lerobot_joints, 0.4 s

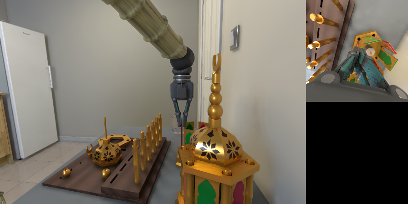R joints 120 18 39 75 -48 -64 -29, 902 -133 162, 0 0 -100, 89 -46 0, 4. Torso joints 581. Base. Camera 637 -674 334, 27 95 -16, 96 -28 -3
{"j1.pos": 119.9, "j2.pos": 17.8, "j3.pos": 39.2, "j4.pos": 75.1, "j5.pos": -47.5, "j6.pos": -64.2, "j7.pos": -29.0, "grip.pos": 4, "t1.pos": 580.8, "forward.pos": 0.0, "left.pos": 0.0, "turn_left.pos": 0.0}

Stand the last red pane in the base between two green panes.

{"j1.pos": 118.4, "j2.pos": 18.0, "j3.pos": 39.5, "j4.pos": 75.3, "j5.pos": -48.9, "j6.pos": -63.1, "j7.pos": -28.4, "grip.pos": 0, "t1.pos": 581.9, "forward.pos": 0.2, "left.pos": 0.0, "turn_left.pos": 0.0}
